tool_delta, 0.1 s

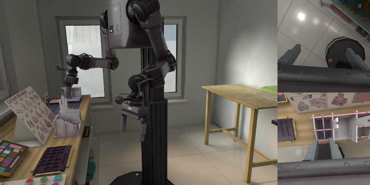R -428 271 1157, -25 97 -4, -17 0 98, 26. L -38 349 770, -13 99 -11, -65 0 76, 110. Base. Camera 1251, -1 22 97, 100 3 0

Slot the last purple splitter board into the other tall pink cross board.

R500498500500500500500 L500499501 B500496498
